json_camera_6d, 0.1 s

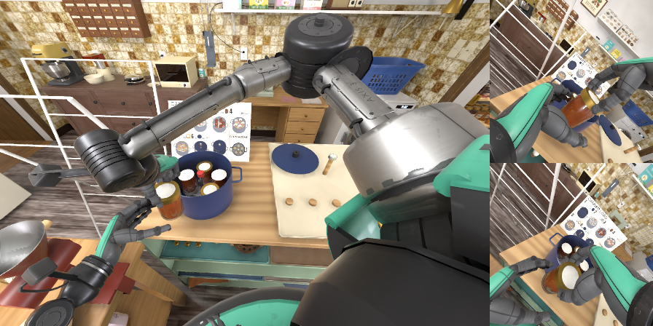R -209 70 414, -1 73 69, -21 -68 71, 61, tips 18 11 125, 23 86 126, 6 87 125, -10 43 56, -22 42 51. L -226 130 426, 77 -27 58, 62 54 -57, 91, tips 15 6 124, 21 -100 125, 4 -100 125, -13 -102 122, -27 -99 105. Base. Head -32 42. Camera 598, 1 -73 -68
{"right": {"position": [-0.209, 0.070, 0.414], "rotation": [-0.978, 0.134, -0.159, -0.208, -0.675, 0.708], "gripper": 0.061, "thumb": [0.018, 0.011, 0.125], "index": [0.023, 0.086, 0.126], "middle": [0.006, 0.087, 0.125], "ring": [-0.010, 0.043, 0.056], "little": [-0.022, 0.042, 0.051]}, "left": {"position": [-0.226, 0.130, 0.426], "rotation": [0.162, -0.800, -0.578, 0.620, 0.538, -0.571], "gripper": 0.091, "thumb": [0.015, 0.006, 0.124], "index": [0.021, -0.100, 0.125], "middle": [0.004, -0.100, 0.125], "ring": [-0.013, -0.102, 0.122], "little": [-0.027, -0.099, 0.105]}, "base": [0.000, 0.000, 0.000], "head": [-0.550, 0.739]}

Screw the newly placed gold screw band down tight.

{"right": {"position": [-0.196, 0.036, 0.447], "rotation": [-0.857, 0.353, -0.375, -0.515, -0.598, 0.614], "gripper": 0.045, "thumb": [0.017, 0.043, 0.118], "index": [0.021, 0.071, 0.125], "middle": [0.006, 0.071, 0.122], "ring": [-0.011, 0.042, 0.056], "little": [-0.021, 0.041, 0.052]}, "left": {"position": [-0.227, 0.154, 0.426], "rotation": [0.254, -0.828, -0.500, 0.620, 0.536, -0.572], "gripper": 0.091, "thumb": [0.015, 0.006, 0.124], "index": [0.021, -0.100, 0.125], "middle": [0.004, -0.100, 0.125], "ring": [-0.013, -0.100, 0.121], "little": [-0.028, -0.099, 0.104]}, "base": [0.000, 0.000, 0.000], "head": [-0.550, 0.738]}
